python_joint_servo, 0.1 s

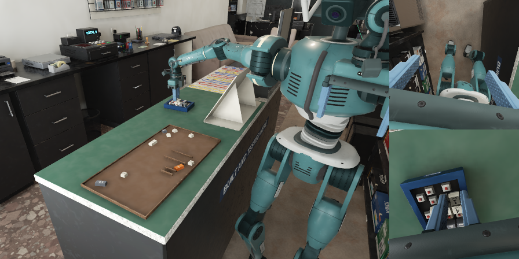R joints 93 117 -122 45 -70 69 -6, -20 -789 893, 0 0 -100, -93 -36 0, 22. L joints 127 45 -93 120 125 -97 77, 320 148 1202, 0 0 -100, 0 -100 0, 110. Torso joints 446. Base. Camera 911 250 1440, -64 -61 -48, -70 72 2
right.servo_j([1.624, 2.040, -2.128, 0.793, -1.217, 1.203, -0.107])
right.gripper.move(0.022)
left.servo_j([2.221, 0.781, -1.616, 2.096, 2.180, -1.693, 1.342])
left.gripper.move(0.110)
torso.move(0.446)
base.move(0.000, 0.000, 0.000)

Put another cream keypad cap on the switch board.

right.servo_j([1.578, 2.051, -2.075, 0.819, -1.221, 1.216, -0.095])
right.gripper.move(0.032)
left.servo_j([2.221, 0.782, -1.615, 2.096, 2.180, -1.693, 1.341])
